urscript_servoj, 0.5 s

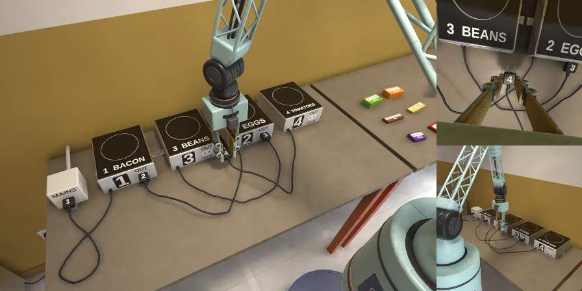R joints 67 42 121 -4 18 27, 278 -589 99, -3 1 -100, -100 -1 3, 34. Torso joints 243. Base. Camera 549 -22 798, -27 -64 -72, -91 40 -2
servoj([1.1607, 0.7308, 2.1195, -0.0761, 0.3104, 0.4753])
rq_move(205)
set_torso([0.243])
set_base([0.000, 0.000, 0.0000])

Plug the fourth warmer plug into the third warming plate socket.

servoj([1.1209, 0.8127, 2.0449, 0.0076, 0.2814, 0.4432])
rq_move(254)
set_base([0.000, 0.000, 0.0001])
